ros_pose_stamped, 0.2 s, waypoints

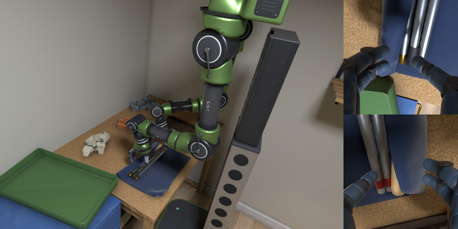R 336 -36 57, 17 -2 -98, 98 -13 18, 61, tips 0 -40 146, 12 38 147, -12 38 147. L 359 167 87, 24 -4 -97, -96 13 -24, 30, tips 0 24 145, 12 -23 146, -12 -23 146. Base. Camera -36 956 939, 25 -81 -52, -92 -37 13
right_pose: {position: {x: 0.3361, y: -0.0359, z: 0.0573}, orientation: {x: 0.751, y: 0.655, z: 0.058, w: 0.067}}
right_gripper: {position: 0.0611}
right_thumb: {thumb_x: 0.0000, thumb_y: -0.0399, thumb_z: 0.1458}
right_index: {index_x: 0.0115, index_y: 0.0382, index_z: 0.1471}
right_middle: {middle_x: -0.0115, middle_y: 0.0382, middle_z: 0.1466}
left_pose: {position: {x: 0.3588, y: 0.1672, z: 0.0869}, orientation: {x: -0.651, y: 0.749, z: -0.094, w: 0.078}}
left_gripper: {position: 0.0301}
left_thumb: {thumb_x: 0.0000, thumb_y: 0.0241, thumb_z: 0.1454}
left_index: {index_x: 0.0115, index_y: -0.0230, index_z: 0.1463}
left_middle: {middle_x: -0.0115, middle_y: -0.0232, middle_z: 0.1463}
base: {forward: 0.0000, left: 0.0000, turn_left: 0.000}

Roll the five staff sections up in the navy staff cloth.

right_pose: {position: {x: 0.3360, y: -0.0353, z: 0.0457}, orientation: {x: 0.751, y: 0.655, z: 0.058, w: 0.066}}
right_gripper: {position: 0.0617}
right_thumb: {thumb_x: 0.0000, thumb_y: -0.0402, thumb_z: 0.1458}
right_index: {index_x: 0.0115, index_y: 0.0386, index_z: 0.1471}
right_middle: {middle_x: -0.0115, middle_y: 0.0386, middle_z: 0.1466}
left_pose: {position: {x: 0.3588, y: 0.1671, z: 0.0869}, orientation: {x: -0.651, y: 0.749, z: -0.094, w: 0.079}}
left_gripper: {position: 0.0298}
left_thumb: {thumb_x: 0.0000, thumb_y: 0.0248, thumb_z: 0.1456}
left_index: {index_x: 0.0115, index_y: -0.0234, index_z: 0.1465}
left_middle: {middle_x: -0.0115, middle_y: -0.0240, middle_z: 0.1463}
base: {forward: -0.0001, left: 0.0000, turn_left: 0.000}
